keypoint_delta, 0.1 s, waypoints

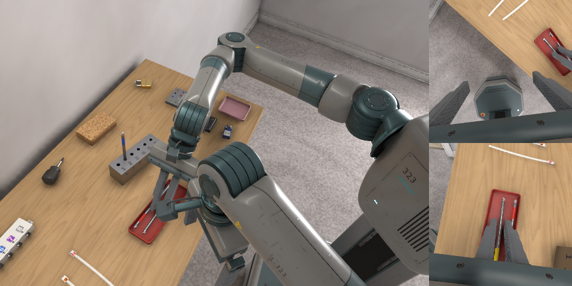R -20 806 436, -22 87 -45, -89 0 45, 16. L 80 622 254, 0 100 0, -44 0 90, 128. Camera 1689, 12 76 64, 99 -16 0

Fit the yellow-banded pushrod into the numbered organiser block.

R500514500500501500500500500 L500500500500501500500501500
